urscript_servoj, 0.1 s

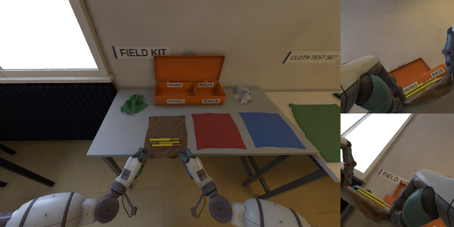R joints 30 55 -67 126 -85 -47 114, 491 -66 835, 77 37 -52, 46 23 86, 0, tips 22 51 154, 31 65 156, 6 61 154. L joints 44 63 -84 125 -86 -57 124, 493 122 839, 78 -37 -50, -46 20 -86, 0, tips 19 -51 154, 34 -63 155, 5 -63 154. Torso joints 481. Base. Head 0 45. Camera 197 0 1446, 71 0 -71, 0 -100 0
servoj([0.5230, 0.9530, -1.1753, 2.1912, -1.4916, -0.8239, 1.9968]) # right
rq_move(255) # right
set_thumb([0.022, 0.051, 0.154]) # right
set_index([0.031, 0.065, 0.156]) # right
set_middle([0.006, 0.061, 0.154]) # right
servoj([0.7754, 1.0952, -1.4732, 2.1883, -1.5036, -1.0022, 2.1603]) # left
rq_move(255) # left
set_thumb([0.019, -0.051, 0.154]) # left
set_index([0.034, -0.063, 0.155]) # left
set_middle([0.005, -0.063, 0.154]) # left
set_torso([0.481])
set_base([0.000, 0.000, 0.0000])
set_head([0.0012, 0.7864])

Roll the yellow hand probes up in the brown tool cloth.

servoj([0.5292, 0.9635, -1.1632, 2.2230, -1.3911, -0.8011, 1.9439]) # right
set_thumb([0.024, 0.076, 0.143]) # right
set_index([0.029, 0.047, 0.148]) # right
set_middle([0.006, 0.055, 0.151]) # right
servoj([0.7855, 1.1105, -1.4638, 2.2205, -1.4255, -0.9693, 2.1323]) # left
set_thumb([0.024, -0.078, 0.143]) # left
set_index([0.029, -0.045, 0.148]) # left
set_middle([0.006, -0.055, 0.150]) # left
